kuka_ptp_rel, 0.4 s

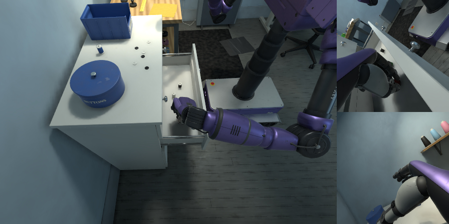R joints 29 15 -23 144 14 -59 85, 655 -33 650, 40 91 -12, 87 -33 37, 168, tips 26 -18 216, 37 182 218, 7 183 219, -22 184 213, -49 181 180. L joints 14 45 -11 101 80 -77 -89, 644 446 40, 31 -4 -95, 13 99 0, 6, tips 26 -62 218, 42 -94 219, 11 -95 220, -17 -75 98, -39 -73 89. Torso joints 373. Camera 704 930 927, 2 -52 -86, -100 2 -3

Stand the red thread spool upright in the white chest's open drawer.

L: PTP_REL {A1 -0.13, A2 -0.06, A3 -0.04, A4 -0.02, A5 -0.09, A6 0.13, A7 -0.08}
L: GRIP(0.0)
